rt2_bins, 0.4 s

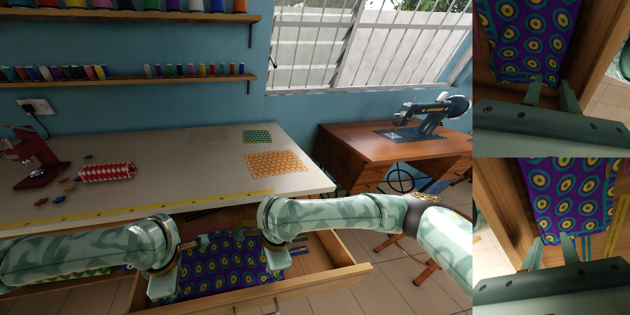R 398 -137 92, 1 0 -100, 100 0 1, 32. L 394 110 92, 0 -1 -100, -100 0 0, 31. Base. Head -10 35. Camera 218 -15 587, 81 -14 -57, -17 -98 0

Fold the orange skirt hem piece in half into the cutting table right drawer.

0 137 128 179 129 128 127 168 138 128 179 128 128 128 165 128 128 128 128 128
